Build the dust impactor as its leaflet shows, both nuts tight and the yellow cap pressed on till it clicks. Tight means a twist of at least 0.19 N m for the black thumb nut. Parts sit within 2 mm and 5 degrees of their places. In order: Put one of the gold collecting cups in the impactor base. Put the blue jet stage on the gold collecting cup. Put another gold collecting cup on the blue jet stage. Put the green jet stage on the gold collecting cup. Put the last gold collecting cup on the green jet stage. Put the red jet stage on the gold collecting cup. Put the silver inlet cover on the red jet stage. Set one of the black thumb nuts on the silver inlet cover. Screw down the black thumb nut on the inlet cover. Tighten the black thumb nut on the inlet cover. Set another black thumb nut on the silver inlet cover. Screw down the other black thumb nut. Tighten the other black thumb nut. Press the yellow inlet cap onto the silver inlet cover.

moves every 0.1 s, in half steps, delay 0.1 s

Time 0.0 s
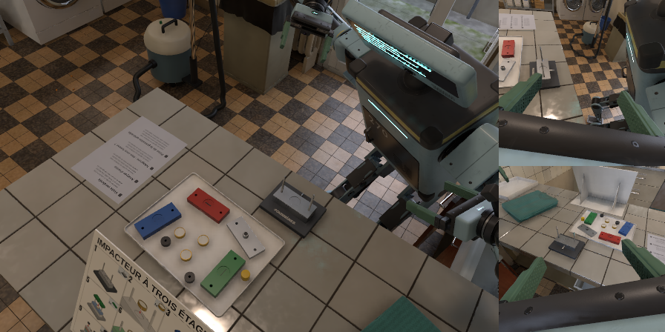C551 R549658477478542412404477514110e567678589 L612669371455544577587503549110e678710326

hold
B500499502
B500497507
B500493514
B500489520
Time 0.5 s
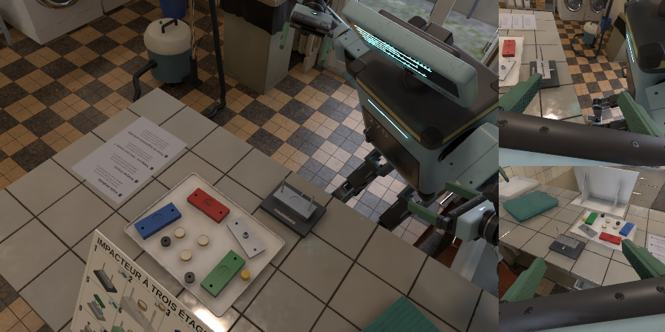C551 R549658476479542412403477512110e563678588 L614669371453544577586503551110e680710327

B501485527
B501482534
B501480540
B502477546
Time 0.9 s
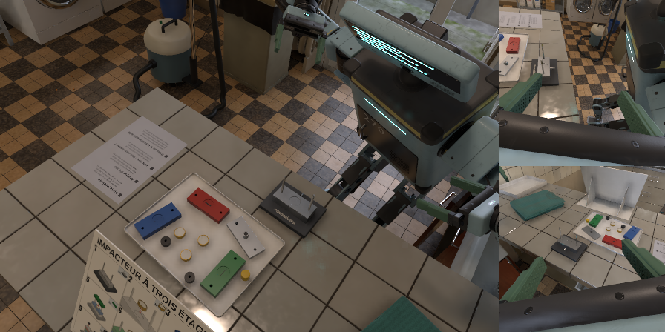C551 R544658472488542410403477502110e548678586 L619669374446544572581503559110e690710337

B502474551
B502471556
B502469560
B503467565
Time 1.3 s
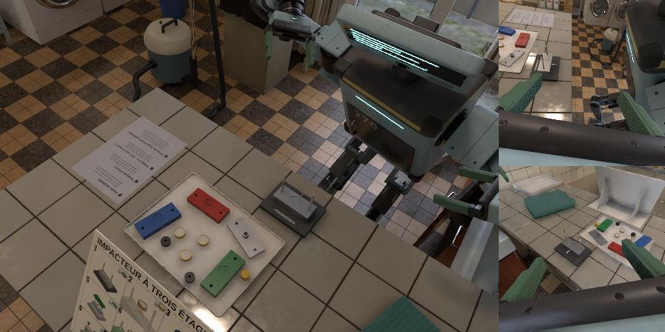C551 R538658465503542409404477486110e523678577 L629669381435544561570503572110e704710356

B503465567
B503464570
B503463573
B503462575
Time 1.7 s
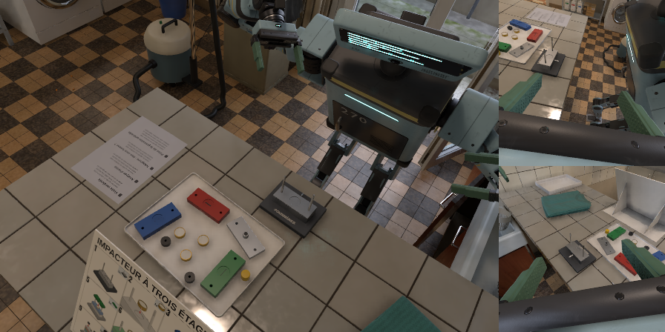C551 R533658454522542412409477466110e494678561 L639669391423544546553503585110e718710383

B504461576
B504461575
B504461576
B503462575
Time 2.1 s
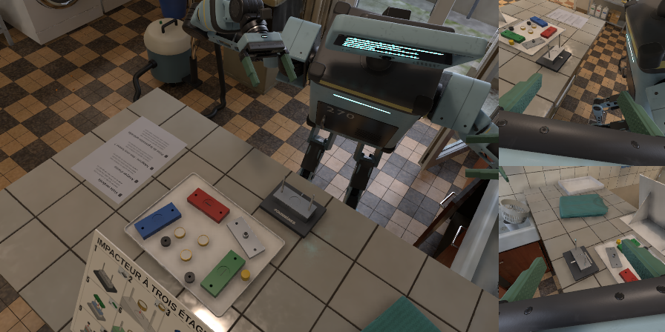C551 R529658441542542420419477446110e467678536 L646669404415544528532503595110e726710414

B503463573
B503464570
B503465568
B503466566
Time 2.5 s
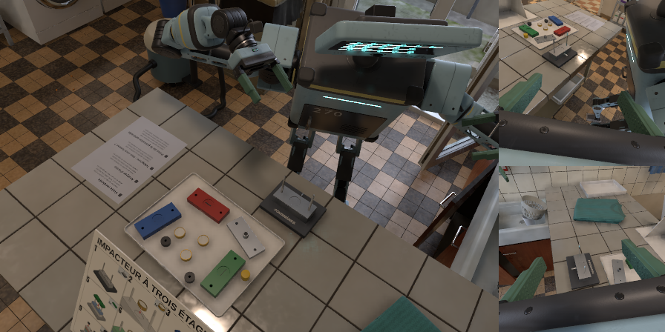C551 R528658429558542430433477430110e448678508 L651669418411544509511503599110e726710445

B502469561
B502471557
B502473551
B502476546
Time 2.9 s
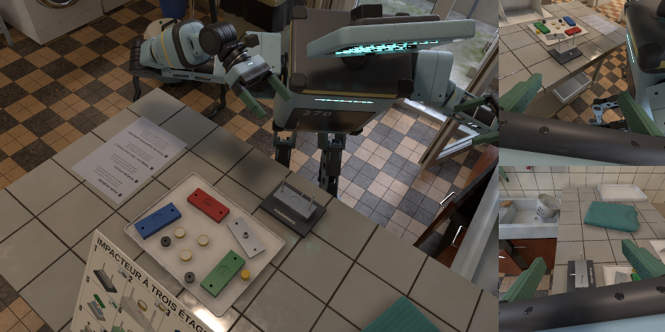C551 R530658419569542442446477419110e436678483 L653669429411544493494503600110e722710469

B501480541
B501483535
B500485528
B500489521
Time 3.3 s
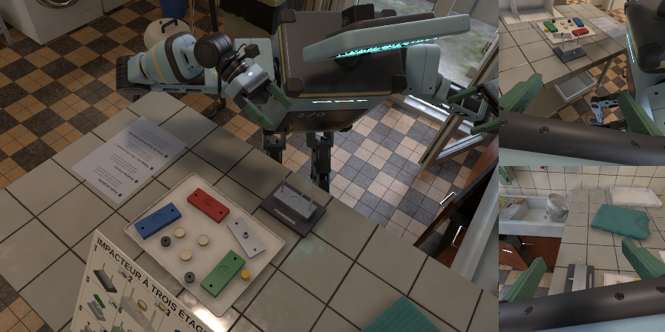C551 R532658413575542449455477414110e432678467 L653669437412544483483503598110e717710483

B500493515
B500496508
hold
hold
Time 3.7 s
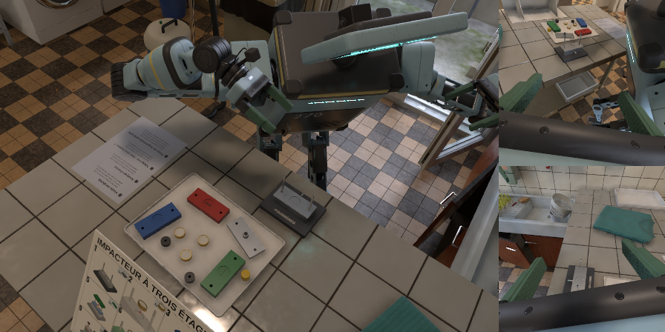C551 R532658411577542452457477412110e431678462 L653669439412544481480503598110e716710487

hold
R499500499
R496502493503502500500
R488506484508508500500
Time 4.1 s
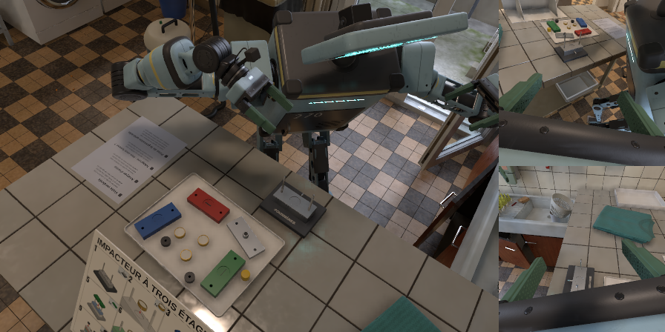C551 R532658411576543451457478413110e431678462 L653669439412544481480503598110e716710487

R479510471514512501500
R469514460518518500500
R463522450524524500500
R455528441528528501500e505510476
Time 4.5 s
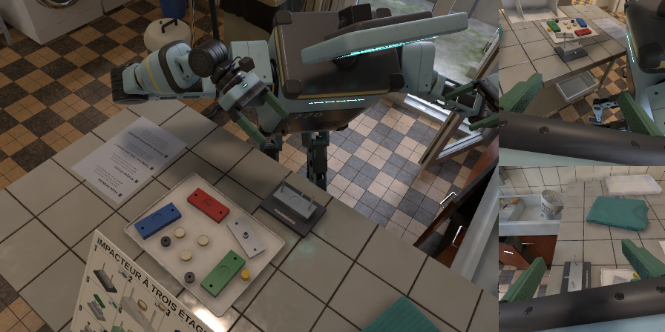C551 R526661403570550448446490417110e432680458 L652669439412544481480503598110e716710487

R449536435532532503500e506506473 Le500500500
R444542435537538505500e510506472
R438548432538544506500e513506461
R435552432539546508500e513500461 Le500500500
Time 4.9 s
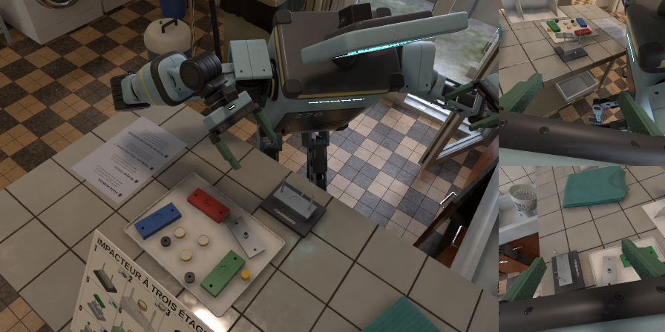C551 R514670388554565446425508434110e434681452 L652668439412544481480503598110e716710487

R434554439539548510500e513496464 Le501502501
R433550447536548513500e516496461
R434548454533548516500e516492464 Le501498501
R435544461529548517500e516490470
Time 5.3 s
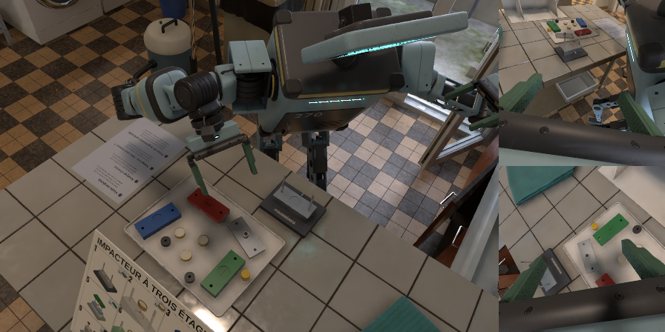C551 R500681376529583453407514467110e437680444 L652669439412544481480503598110e716710487

R438534470526546517500e516488472
R446528479522542515500e513486475 Le500500500
R454522485516536515500e512488481
R462514491512528513500e508490488
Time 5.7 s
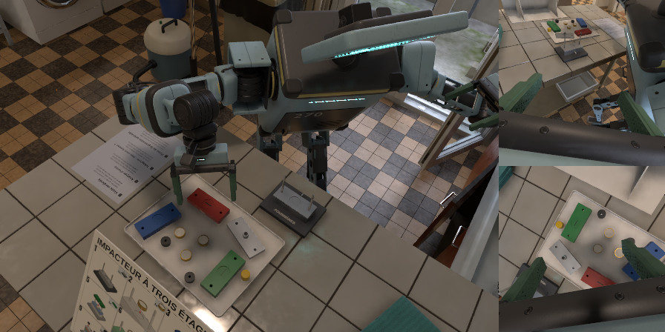C551 R488688371505592462400506499110e439677439 L652669439412544481480503598110e716710487

R472506493509520510500e508490488
R483504496505512506500
hold
hold
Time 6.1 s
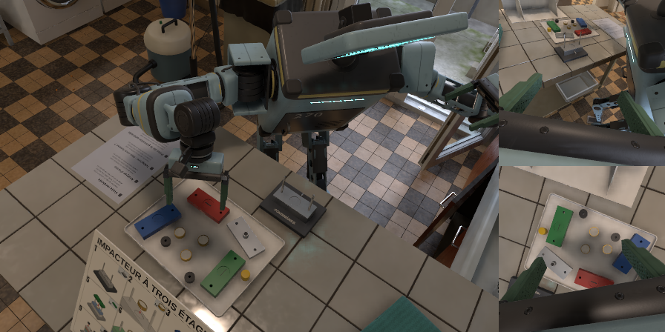C551 R484689370497594466400500510110e440676438 L652669439412544481480503598110e716710487

hold
R502486487499502501500
R504470469496502501500
R508450449494500500500
R509434435493502501500
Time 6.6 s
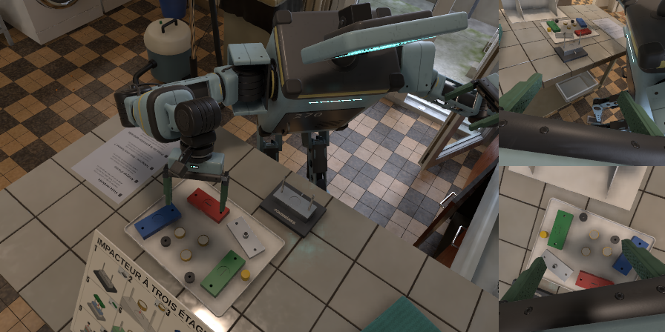C551 R484685366496593464401500511110e444674432 L652669439412544481480503598110e716710487

R512424427491502502500e550456444
R514422423491502502500e553444452
R511420423490502501500e557440456
R511420423489502502500e565444455
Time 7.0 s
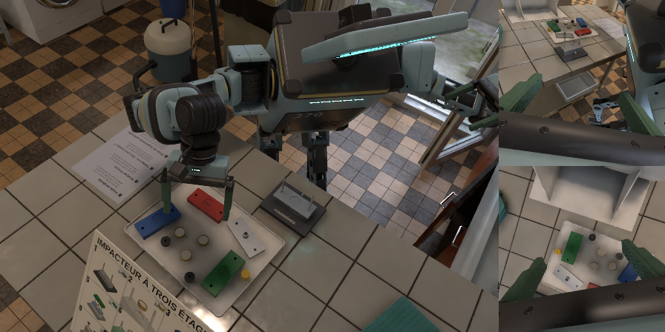C551 R487669350495591460401500512110e455663421 L652669439412544481480503598110e716710487

R510420421489502502500e573444456
R511422423490502501500e580440463
R511428428491502502500
R510436437490502504500
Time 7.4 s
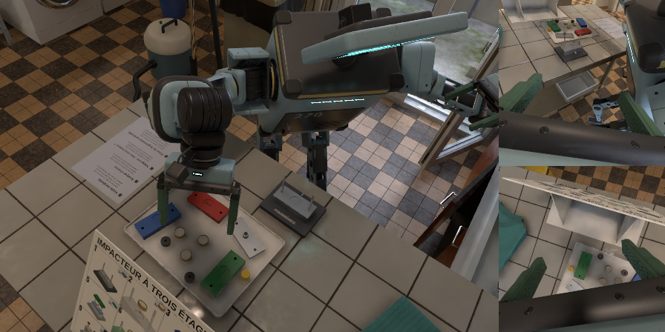C551 R489652333494589454401500513110e473650413 L652669439412544481480503598110e716710487

R506454456491502502500
R503472473
R498488486
hold
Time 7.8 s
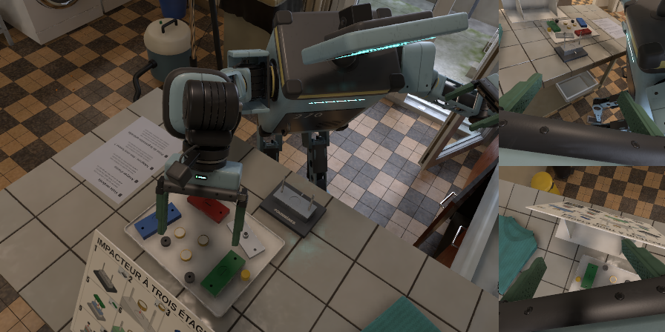C551 R491643325493587451401500514110e484644411 L653669439412544481480503598110e716710487

R499498499
hold
hold
R497524511500502500460
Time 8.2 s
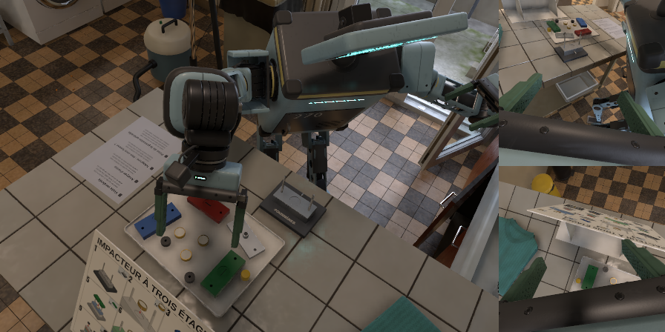C551 R491643325492587451401500514110e484644411 L652669439412544481480503598110e716710487

R492552521503502500460
R484576530504502499460
R484586536506502497460
R484590539507502499468
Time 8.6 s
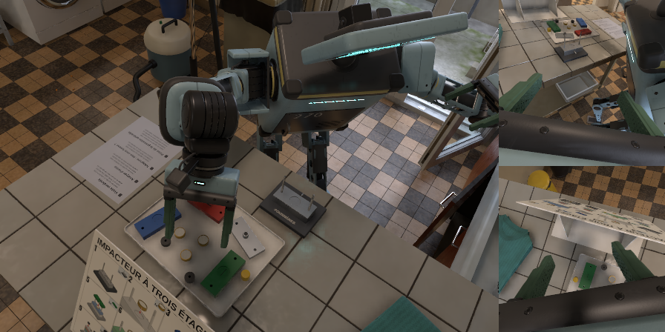C551 R488655330492587452401499516069e468655414 L652669439412544481480503598110e716710487

R484592539509500498500
R484594539509502498500
R484594539507502499500
R484592539507502499500
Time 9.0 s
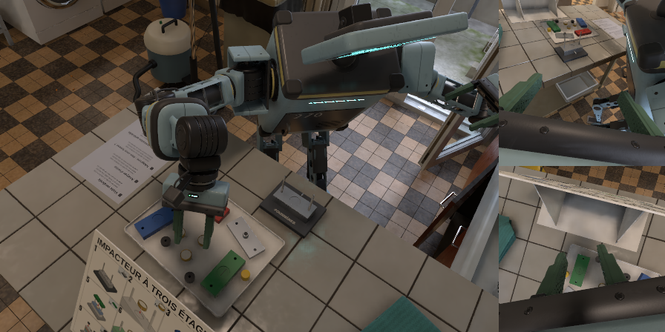C551 R485675338492590457401499517044e455667420 L652669439412544481480503598110e716710487

R484592539507502496500
R484592539507502496500
R484592539507500499500
R484592539507500499500
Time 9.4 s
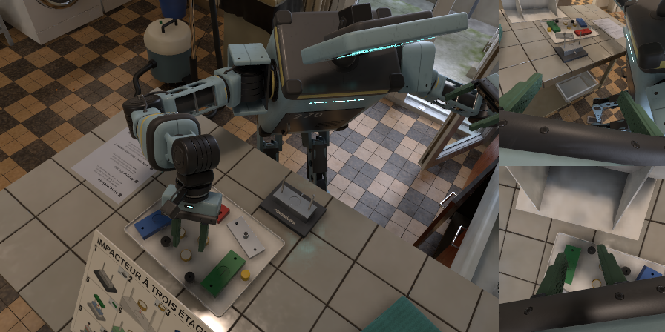C551 R481695347492592461402500519044e446677428 L652669439412544481480503598110e716710487

R485590537507502499500e467522544
R485590537506502497500
R485588537506502497500
R486582535507502499500
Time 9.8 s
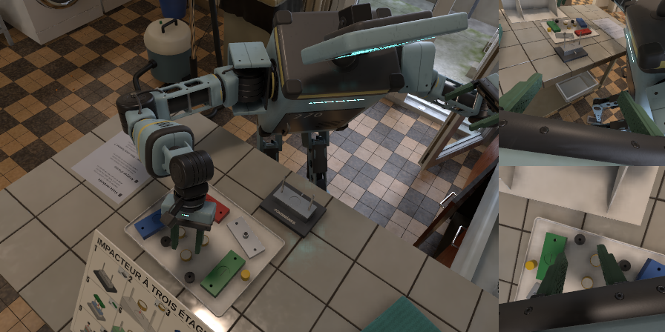C551 R478715355493593465402500520044e440682438 L653669439412544481480503598110e716710487

R489568529
R492546521503500500500
R495526512
R498512504501500499500
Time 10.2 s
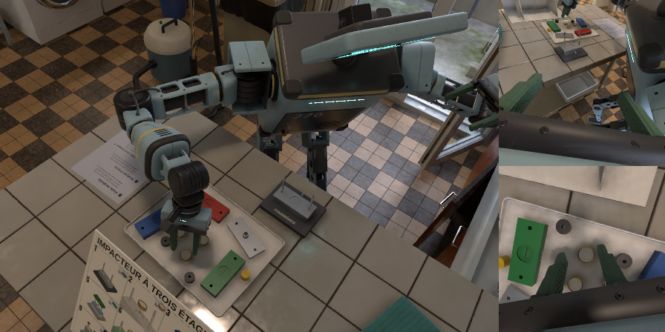C551 R476727361493594468402499520044e437684442 L652669439412544481480503598110e716710487

hold
hold
hold
R500518500
